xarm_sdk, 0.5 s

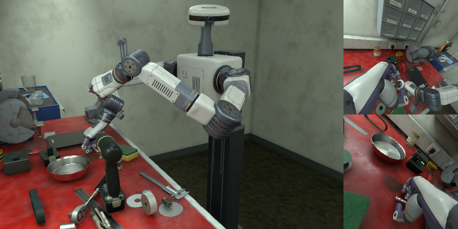R 569 -116 2, 0 1 -100, 100 -2 0, 17, tips 17 24 106, 17 70 108, 6 43 74, -10 40 66, -22 39 59. L 571 27 294, -32 -74 -59, -94 30 14, 15, tips 17 -25 107, 19 -63 109, 6 -45 63, -10 -43 56, -22 -42 51. Base. Camera 987 1014 526, -56 -77 -30, -81 59 -1
right.set_servo_cartesian([569.0, -115.5, 1.9, 179.9, -0.8, 89.1])
right.set_gripper_position(153)
right.move_thumb(16.7, 24.1, 106.2)
right.move_index(16.9, 69.6, 107.7)
right.move_middle(6.1, 43.2, 73.7)
right.move_ring(-9.6, 40.0, 65.7)
right.move_little(-21.5, 39.3, 59.0)
left.set_servo_cartesian([570.7, 27.4, 293.9, 166.5, -52.4, -96.9])
left.set_gripper_position(129)
left.move_thumb(17.5, -24.9, 107.3)
left.move_index(18.6, -63.5, 109.1)
left.move_middle(6.2, -45.4, 62.8)
left.move_ring(-10.3, -42.6, 56.3)
left.move_little(-22.2, -42.2, 51.1)
base.move(0.0, 0.0, 0.0)

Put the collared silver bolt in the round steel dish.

right.set_servo_cartesian([568.8, -135.3, 25.1, 180.0, -11.8, 89.1])
right.set_gripper_position(154)
right.move_thumb(16.6, 24.2, 106.0)
right.move_index(16.8, 69.6, 107.7)
right.move_middle(6.1, 43.3, 73.4)
right.move_ring(-9.6, 40.0, 65.8)
right.move_little(-21.5, 39.4, 58.9)
left.set_servo_cartesian([570.7, 27.0, 294.1, 166.4, -52.4, -96.8])
left.set_gripper_position(0)
left.move_thumb(16.6, -29.3, 104.4)
left.move_index(21.1, -48.7, 100.4)
left.move_middle(6.3, -45.5, 62.8)
left.move_ring(-10.4, -42.9, 56.1)
left.move_little(-21.6, -41.7, 51.1)
